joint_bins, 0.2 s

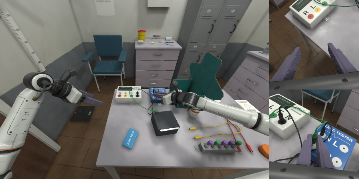R joints 31 64 -50 105 -152 29 42, 602 -302 81, 82 22 -53, 26 -97 0, 12. L joints 45 20 -26 94 -126 91 -18, 580 91 153, 34 -48 -81, -82 -57 0, 70. Torso joints 375. Base. Camera 152 -22 553, 74 -20 -65, -26 -96 0

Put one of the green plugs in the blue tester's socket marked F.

126 126 128 126 126 126 128 0 128 128 128 128 128 128 128 140 128 128 128 128
